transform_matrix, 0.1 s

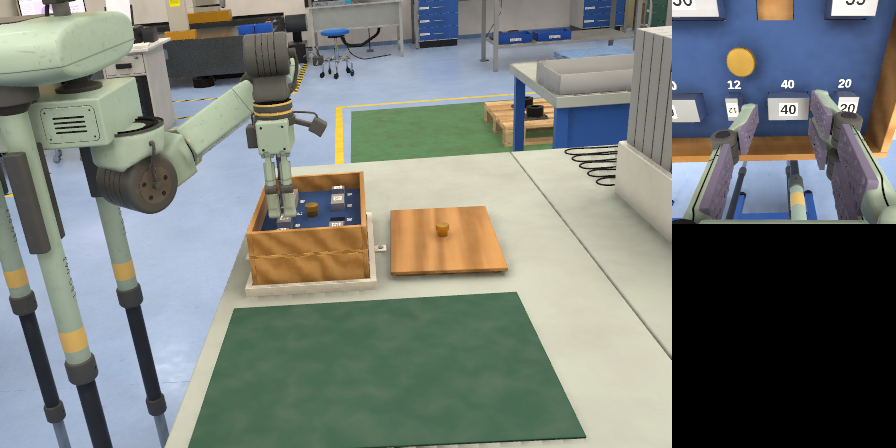R 506 -95 969, 0 -2 -100, -1 -100 2, 46. Base. Camera 654 -1160 1357, -5 92 -38, 100 3 -8
matrix: 1.000 -0.008 0.000 0.506 -0.008 -1.000 -0.022 -0.095 0.000 0.022 -1.000 0.969; gripper: 0.046
base: 0.000 0.000 0.000

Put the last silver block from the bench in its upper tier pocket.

matrix: 0.999 -0.043 -0.001 0.511 -0.043 -0.999 -0.022 -0.062 0.000 0.022 -1.000 1.001; gripper: 0.044
